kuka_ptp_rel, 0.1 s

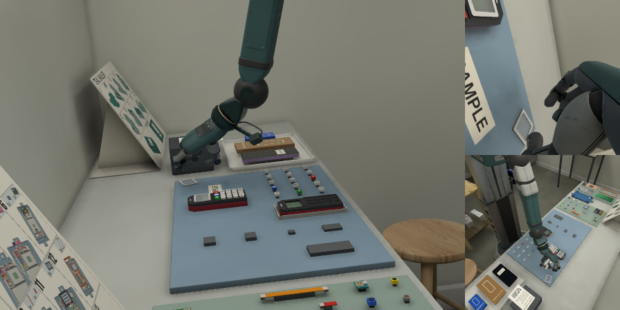R joints 13 95 70 -34 -46, 657 -154 854, 22 -49 -84, 93 37 3, 24, tips 16 19 106, 17 74 108, 6 43 74. Torso joints 951. Camera 462 1191 1249, 8 -96 -26, -99 -5 -9

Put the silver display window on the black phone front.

PTP_REL {A1 0.51, A2 2.93, A3 -5.21, A4 1.72, A5 -1.77}
GRIP(24.5)
